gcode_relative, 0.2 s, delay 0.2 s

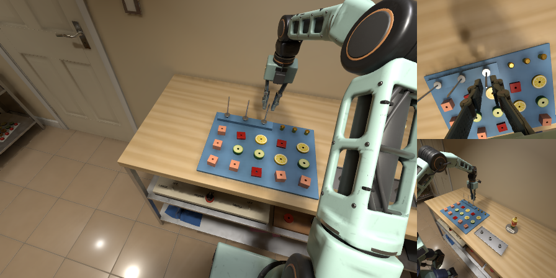R 629 96 135, 0 0 -100, 2 -100 0, 20. Base. Camera -7 156 659, 60 18 -78, 28 -96 0

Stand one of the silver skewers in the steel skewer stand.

G91 G1 X0.1 Y0.8 Z-3.6
